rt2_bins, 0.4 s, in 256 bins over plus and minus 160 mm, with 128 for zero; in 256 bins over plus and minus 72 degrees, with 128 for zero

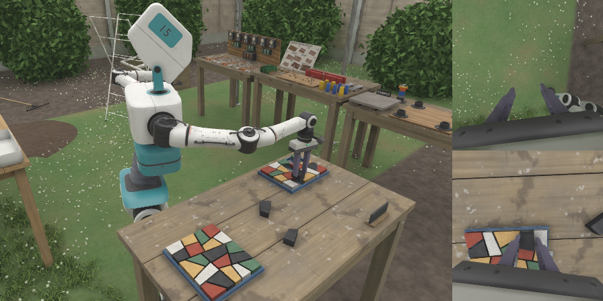R 637 -285 83, 0 0 -100, -99 -16 0, 40. L 222 625 70, 0 0 -100, 49 -87 0, 68. Base. Camera -124 -1388 873, 30 83 -47, 94 -34 1

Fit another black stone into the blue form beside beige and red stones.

0 129 128 124 128 128 129 194 128 128 128 128 128 128 120 128 128 128
